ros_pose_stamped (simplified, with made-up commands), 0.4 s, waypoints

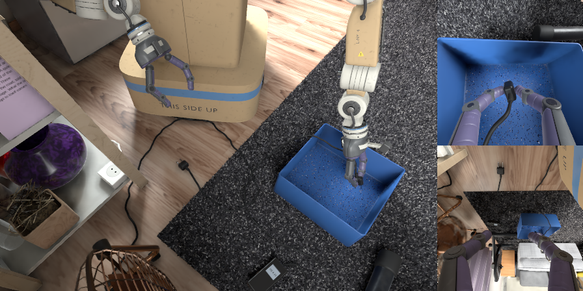R 404 29 296, 36 53 -77, -83 56 0, 64, tips 0 -41 146, 0 40 146. L 474 548 89, 43 31 -85, 78 -59 18, 15, tips 0 16 145, 0 -16 146. Camera 902 217 792, -57 -10 -82, -15 99 -1
right_pose: {position: {x: 0.4042, y: 0.0294, z: 0.2964}, orientation: {x: -0.439, y: 0.832, z: 0.161, w: 0.301}}
right_gripper: {position: 0.0645}
right_thumb: {thumb_x: 0.0000, thumb_y: -0.0409, thumb_z: 0.1461}
right_index: {index_x: 0.0000, index_y: 0.0401, index_z: 0.1464}
left_pose: {position: {x: 0.4743, y: 0.5479, z: 0.0893}, orientation: {x: -0.851, y: -0.449, z: -0.271, w: 0.037}}
left_gripper: {position: 0.0154}
left_thumb: {thumb_x: 0.0000, thumb_y: 0.0158, thumb_z: 0.1453}
left_index: {index_x: 0.0000, index_y: -0.0162, index_z: 0.1463}

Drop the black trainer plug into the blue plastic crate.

right_pose: {position: {x: 0.4042, y: 0.0294, z: 0.2965}, orientation: {x: -0.439, y: 0.831, z: 0.161, w: 0.301}}
right_thumb: {thumb_x: 0.0000, thumb_y: -0.0407, thumb_z: 0.1459}
right_index: {index_x: 0.0000, index_y: 0.0405, index_z: 0.1465}
left_pose: {position: {x: 0.4743, y: 0.5480, z: 0.0893}, orientation: {x: -0.851, y: -0.448, z: -0.272, w: 0.038}}
left_gripper: {position: 0.0731}
left_thumb: {thumb_x: 0.0000, thumb_y: 0.0443, thumb_z: 0.1453}
left_index: {index_x: 0.0000, index_y: -0.0471, index_z: 0.1455}
